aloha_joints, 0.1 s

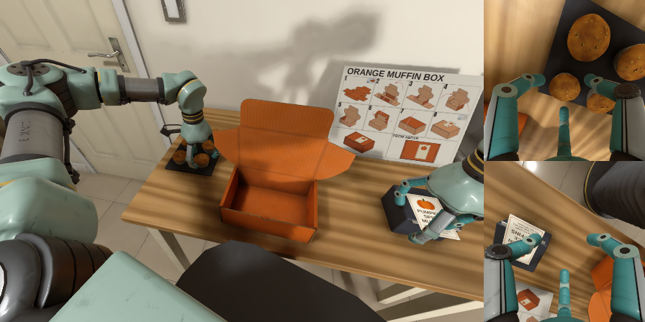R joints 112 43 -106 114 -107 99 113, 446 -198 140, 1 0 -100, -26 96 0, 80, tips 0 -48 146, 41 24 147, -41 24 147. L joints 106 63 -116 103 -113 92 79, 462 387 46, -1 0 -100, 37 93 0, 70, tips 0 43 147, 37 -21 146, -37 -22 146. Torso joints 280. Base. Head 28 45. Camera 97 39 517, 62 33 -71, 46 -89 0
[1.857, 1.098, -2.033, 1.799, -1.966, 1.605, 1.374, 0.49, 0.000, 0.043, 0.147, 0.037, -0.021, 0.146, -0.037, -0.022, 0.146, 1.958, 0.751, -1.854, 1.998, -1.865, 1.728, 1.967, 0.56, 0.000, -0.048, 0.146, 0.041, 0.024, 0.147, -0.041, 0.024, 0.147, 0.280, 0.000, 0.000, 0.000, 0.482, 0.790]

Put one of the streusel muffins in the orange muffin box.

[1.820, 1.098, -2.030, 1.798, -1.975, 1.568, 1.393, 0.49, 0.000, 0.043, 0.147, 0.037, -0.021, 0.146, -0.037, -0.022, 0.146, 1.959, 0.752, -1.854, 1.999, -1.865, 1.728, 1.967, 0.56, 0.000, -0.048, 0.146, 0.041, 0.024, 0.147, -0.042, 0.024, 0.147, 0.280, 0.000, 0.000, 0.000, 0.482, 0.790]
